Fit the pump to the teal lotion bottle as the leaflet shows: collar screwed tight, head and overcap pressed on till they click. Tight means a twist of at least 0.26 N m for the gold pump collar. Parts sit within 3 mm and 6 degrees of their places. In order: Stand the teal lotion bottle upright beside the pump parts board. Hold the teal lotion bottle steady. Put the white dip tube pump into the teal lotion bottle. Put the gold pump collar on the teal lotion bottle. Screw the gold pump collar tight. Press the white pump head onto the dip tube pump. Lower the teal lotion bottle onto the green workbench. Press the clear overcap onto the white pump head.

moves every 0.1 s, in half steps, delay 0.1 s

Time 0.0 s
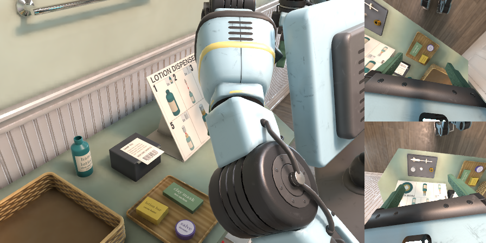C533 R569579455499600499471499404110e641552452 L518582381500600500471500404110e522564313

hold
R500496500e497504514 L500496500
R503484499e494508534 L502482501e504484500
R503468499e488502543 L502468501e506468500
R502456501e486488536 L503456499e511458500
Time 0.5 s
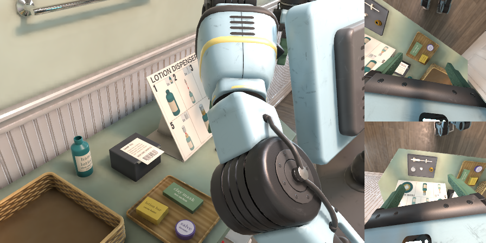C533 R569576455499600499471499404110e640553455 L518580381500600500471500404110e523562314

R500446500501500503500e486478525 L501446498499500502500e516454504
R501448498e489472517 L501448498e516454504
R502456501500500500500e493468512 L502456501e511458500
R500460500e495466509 L500458500e508458501
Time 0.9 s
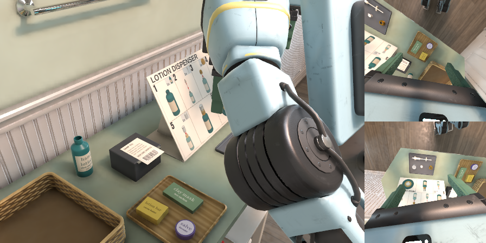C533 R569565455498600500470499404110e637549461 L519568381499600500471500404110e526553314

R500458500e495464507 L500456500e509458499
R500456500e496462505 L500458500e508458501
R500458500e497460503 L499460502e508460501
R497464501e499460504 L497462501e504460500
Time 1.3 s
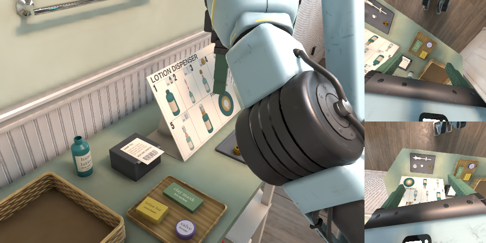C533 R569555455498600500470499404110e636541463 L519559381499600500471500404110e528543314

R496476500e500464506 L497476501501500498500e500466496
R496492500499500497500e498482506 L496492500e496484494
L496502500
hold
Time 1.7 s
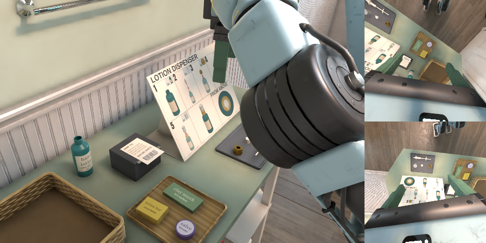C533 R569551455500600499470499405110e636534464 L518555381500600500471500404110e528536314

R500496500
hold
hold
B501500506
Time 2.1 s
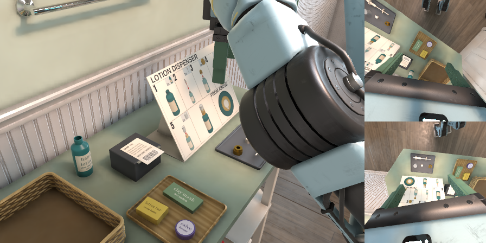C533 R569551455500600499470499405110e635534464 L518555381500600501471500404110e528537314

B503499517
B506498531
B509497544
B511497556
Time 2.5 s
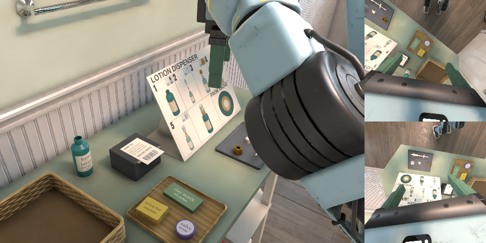C533 R560551453500600499477499403110e628534465 L514555375500600501478500403110e528537310

B512497564
B513496569
B514496572
B513496572
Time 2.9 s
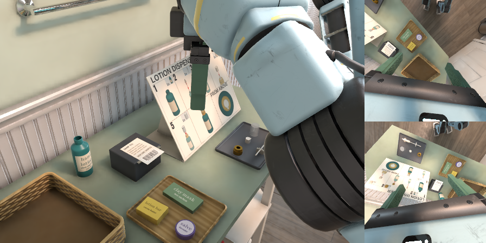C533 R533551442500600499497499400110e599534468 L504555357500600501498501400110e531537297

B513497568
B512497562
B510497553
B507498541
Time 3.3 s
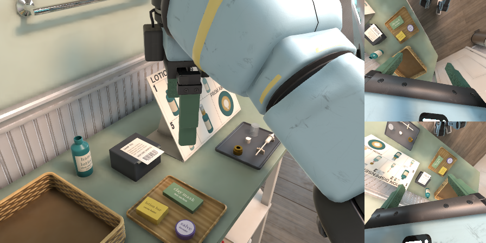C533 R509551425500600499517499401110e567534464 L497555336500600501518501402110e536537282

B505499529
B503499514
hold
hold
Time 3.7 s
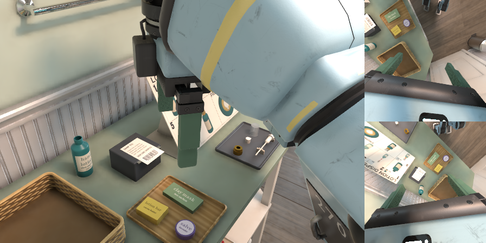C533 R501551418500600499524499403110e554534460 L496555328500600500525501403110e540537277

hold
hold
hold
hold
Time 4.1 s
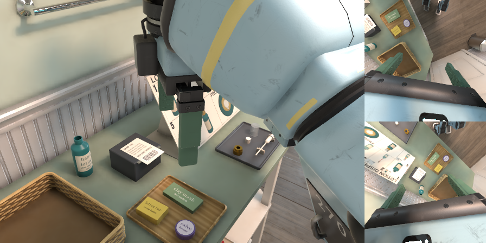C533 R501551419500600499524499403110e554534460 L496555329500600500525500403110e540537277

hold
R498506499500500500466
R482534495501504503500
R463566490502506507500
R452586486501508509500
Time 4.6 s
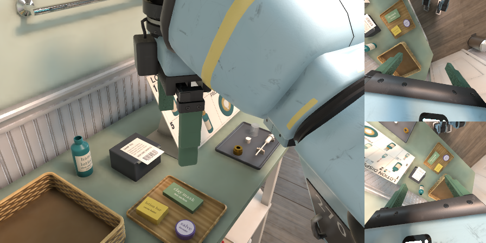C533 R500554418499600499523500403089e553535461 L496555329499600500525500403110e540537277

R447594486501510509500
R445596488500510511500
R445598488498510510500
R442596489498508510500
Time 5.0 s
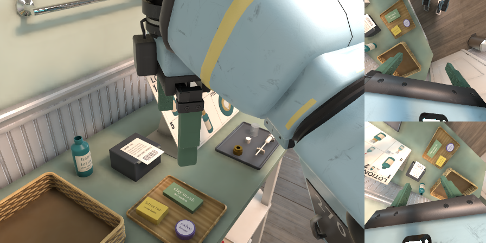C533 R487577415492600501515502401076e546542464 L496555329499600500525500403110e540537277

R439594492500508511500
R436594495500510511500
R435594497500510511500
R432590500500510511500
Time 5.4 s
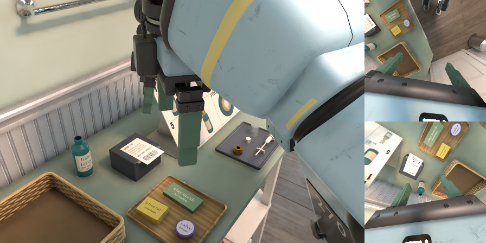C533 R474598413485599502508503400076e538545463 L496555329499600500525500403110e540537277

R428586503498510512500
R422582507498510512500
R418580514500508511500
R413572520500508511500
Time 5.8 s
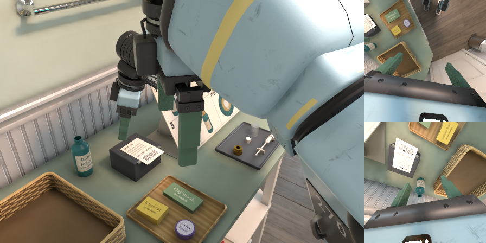C533 R460615414479598502501502400076e531548460 L496555329499600500525500403110e540537277

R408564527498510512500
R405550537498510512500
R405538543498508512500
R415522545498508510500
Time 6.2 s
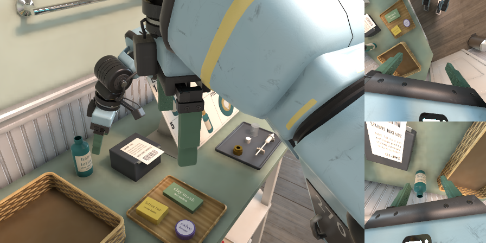C533 R441629419472596503494502400076e520553454 L496555329499600500525500403110e540537277

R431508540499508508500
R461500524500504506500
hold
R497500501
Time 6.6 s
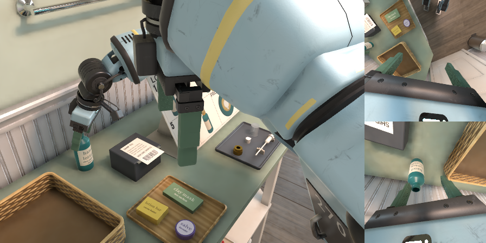C533 R427633427467594504489500401076e514558451 L496555329499600500525500403110e540537277

hold
R499500502
R492506516
R479514539
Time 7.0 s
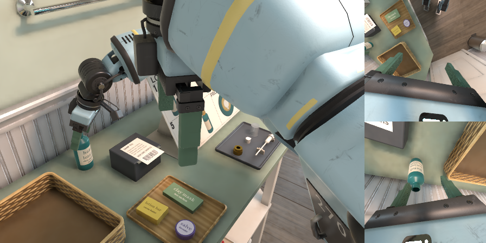C533 R426633428466594504489500401076e514558451 L496555329499600500525500403110e540537277

R471532547
R467548543
R469556527
R472560511
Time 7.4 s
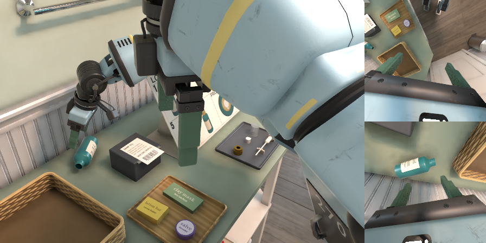C533 R421639436467594504489500401076e511564450 L496555329499600500525500403110e540537277

R477560504
R480556503
R485540501
hold
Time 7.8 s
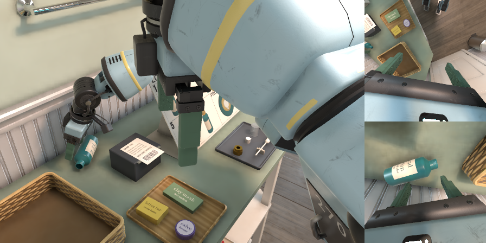C533 R415653438466594504489500401076e504573445 L496555329499600500525500403110e540537277

hold
hold
R500500500
R500500500500500500460
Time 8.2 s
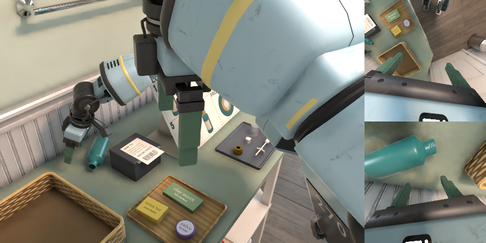C533 R415654438466594504489500401076e504574445 L496555329499600500525500403110e540537277

R500500500498500499460
R500500500500500500460
R500500500500500500460
R500500500500500500460
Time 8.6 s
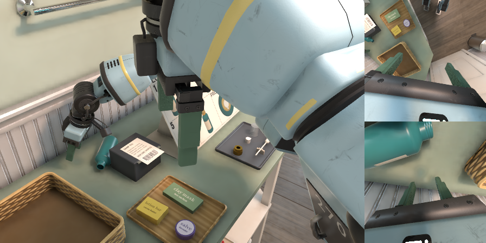C533 R415654438466594504489500401043e504574445 L496555329499600500525500403110e540537277

R500500500500500500471
hold
hold
hold
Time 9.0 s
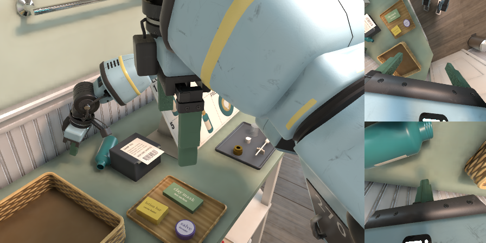C533 R415654438466594504489500401000e504574445 L496555329500600500525500403110e540537277

hold
R512484507493532495540
R526466516487564489540
R535462520488576487540
R540468524490580488540
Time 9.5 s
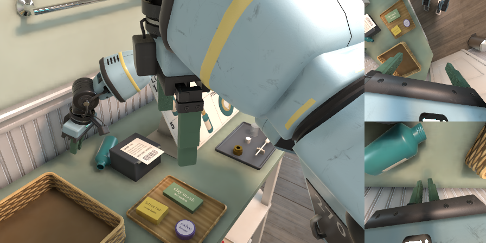C533 R417650440471596507466496406022e505570445 L496555329500600500525500403110e540537277

R544474525493582489528
R548478527495582490500
R549482527498582493500
R549488529500582494500e511482504
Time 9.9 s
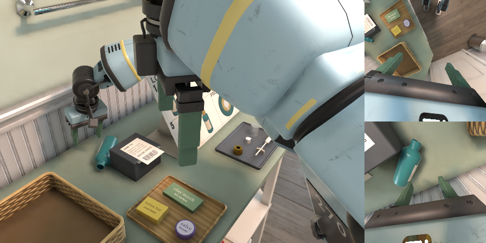C533 R428644446488598515413496450064e507562444 L496555329500600500525500403110e540537277

R549492529504580495500e507488505
R544494525506570496500e510484502
R527496514503542499500
R509498505502514501500
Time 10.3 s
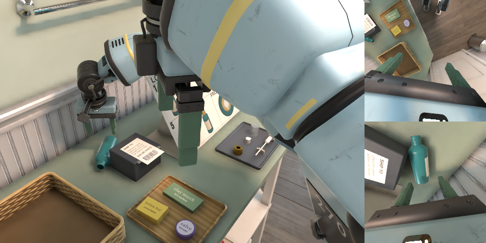C533 R437642451500598520400500499064e509560445 L496555329500600500525500403110e540537277

hold
R498500499501500498500
hold
hold
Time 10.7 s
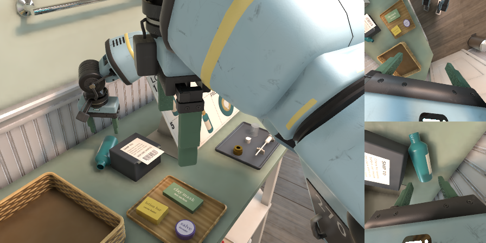C533 R438642452501598521400500506064e509559445 L496555329500600500525500403110e540537277

R503522499499500502497
R503544497
R503552497
R501546496
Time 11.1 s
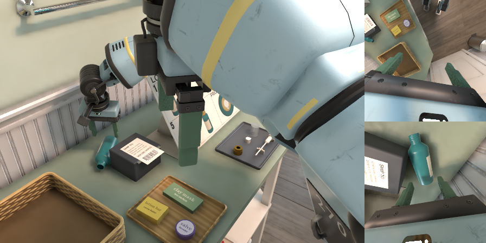C533 R439647452501598521400500506061e508561445 L496555329499600500525500403110e540537277

R499542497500500500500
R500540500
R500538500
R500534500
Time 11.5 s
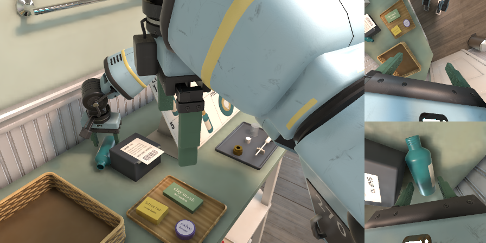C533 R439656451501598521400500506061e506565444 L496555329499600500525500403110e540537277

R498522499
hold
hold
R502498501500500500460
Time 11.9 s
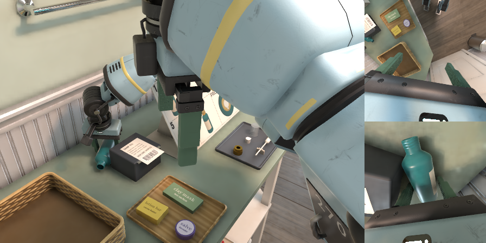C533 R439661451501598521400500506061e504568443 L496555329499600500525500403110e540536277

R502500501500500500460
R500500500500500500460
R500500500500500500490
R500500500500500500490
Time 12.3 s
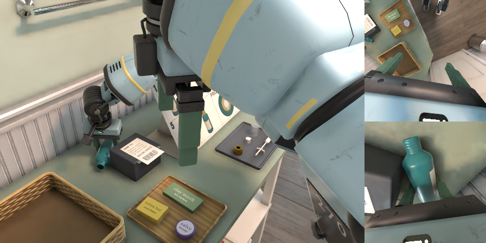C533 R439661451501598521400500506051e504568444 L496555329500600500525500403110e540537277

R500500500500500500490
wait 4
R497476501 L501518509507532511500
R494452500498500499500 L502536516514564520500
R496430494485502501500 L504540517513574527500
R500420489471504502500 L504538519510576530500e490530443
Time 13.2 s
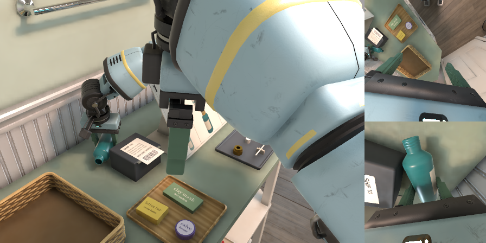C533 R438652451501599516400500507051e507564446 L497561331488599510486508401110e537541267

R504416484464506504500 L503538525507576533500e489532449
R511416472461506502500 L503540525504574534500e487538455
R520424452461504502500 L502540522501572537500e488538459
R529436434463504503500 L500540522498570540500e489540462
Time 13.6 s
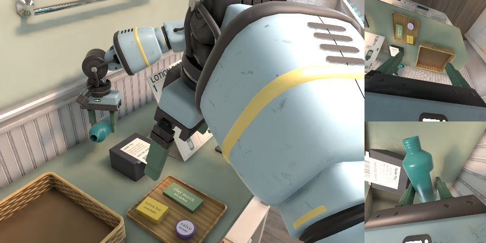C533 R440636446499600492401500510051e513561452 L497569336474594522439502421110e536546259

R529442423462504505500 L500536522494570543500e491536467
R532450422462504505500 L500538523492568544500
R531448420462506505500 L499536525490564548500
R529450417460506504500 L499538525487562551500
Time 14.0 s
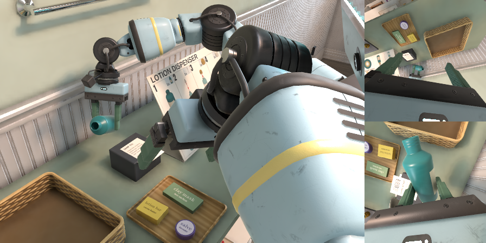C533 R447622427494592461401499514051e525560463 L497578342457582537411468468110e533557250

R529452417462504505500 L500536523485560552500
R528454416462504505500 L498534523481558555500
R523462412461504507500 L497534525479554556500e498524482
R521470410461504507500 L496536526477552560500e498522489
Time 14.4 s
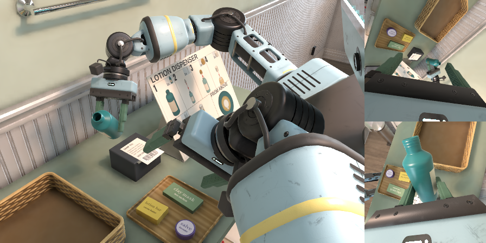C533 R453613411489579439402500517051e530562468 L497585347445570547424435508110e532563247

R528490414461506507500 L497534525475548561500e497522492
R538510418460506508500 L497534525472544562500e494520498
R549524427460506508500 L496534526471540564500e493518502
R556528436460504508500 L496532528471538566500e493512508
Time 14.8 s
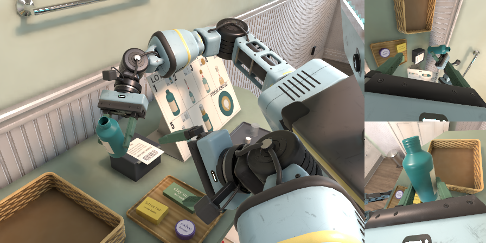C533 R460612392483557420402500521051e535571473 L496593352435552555470416544110e531568245

R561532442460504508500 L494534528468534567500e489514513
R561532446462504509500 L494530526466530568500
R559530452467504509500 L494530526465526570500
R548524463472504506500 L494528528467520571500
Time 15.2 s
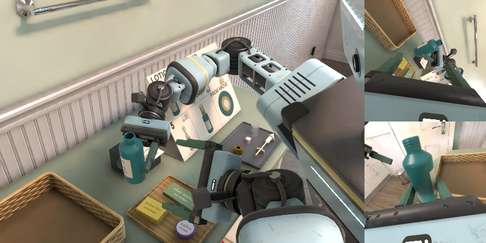C533 R473618379477531408403500524051e542586479 L495600358428532562525429566110e529571248

R529516479483502504500 L492530527465516570500
L492528527465512570500
L494528528464510572500
L494526526467506564500e486502553
